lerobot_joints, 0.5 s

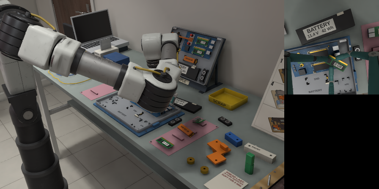R joints 57 37 -66 97 -119 93 -1, 509 -107 21, 7 0 -100, -59 -81 -4, 27, tips 0 -18 166, 19 9 167, -18 9 167. Torso joints 428. Base. Camera -90 -1066 680, 42 78 -46, 86 -51 -8
{"j1.pos": 57.0, "j2.pos": 37.0, "j3.pos": -65.9, "j4.pos": 96.8, "j5.pos": -119.3, "j6.pos": 92.7, "j7.pos": -1.3, "grip.pos": 15, "thumb_x.pos": 0.0, "thumb_y.pos": -18.1, "thumb_z.pos": 166.2, "index_x.pos": 19.0, "index_y.pos": 9.5, "index_z.pos": 166.9, "middle_x.pos": -17.9, "middle_y.pos": 9.3, "middle_z.pos": 167.0, "t1.pos": 428.0, "forward.pos": 0.0, "left.pos": 0.0, "turn_left.pos": 0.0}

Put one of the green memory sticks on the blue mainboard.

{"j1.pos": 61.7, "j2.pos": 30.0, "j3.pos": -73.0, "j4.pos": 91.2, "j5.pos": -119.0, "j6.pos": 88.8, "j7.pos": -37.4, "grip.pos": 7, "thumb_x.pos": 0.0, "thumb_y.pos": -16.6, "thumb_z.pos": 165.7, "index_x.pos": 13.9, "index_y.pos": 7.5, "index_z.pos": 165.0, "middle_x.pos": -12.8, "middle_y.pos": 7.8, "middle_z.pos": 165.2, "t1.pos": 428.0, "forward.pos": 0.0, "left.pos": 0.2, "turn_left.pos": 0.0}
